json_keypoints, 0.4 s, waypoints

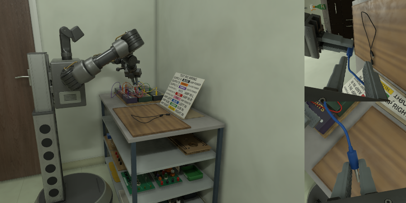R 499 -3 223, 29 41 -87, 82 -58 0, 13. L 504 98 250, -2 -90 -44, 28 41 -87, 28. Base. Camera 39 -1516 501, 35 90 -26, 93 -36 0
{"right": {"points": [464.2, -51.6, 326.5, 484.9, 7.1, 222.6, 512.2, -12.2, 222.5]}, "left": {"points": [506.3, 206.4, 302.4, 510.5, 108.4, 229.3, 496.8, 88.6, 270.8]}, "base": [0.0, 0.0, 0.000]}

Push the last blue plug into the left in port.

{"right": {"points": [464.6, -51.6, 326.8, 490.6, 2.8, 222.6, 506.9, -8.7, 222.5]}, "left": {"points": [505.5, 152.7, 289.4, 510.0, 54.5, 216.7, 496.4, 34.8, 258.2]}}
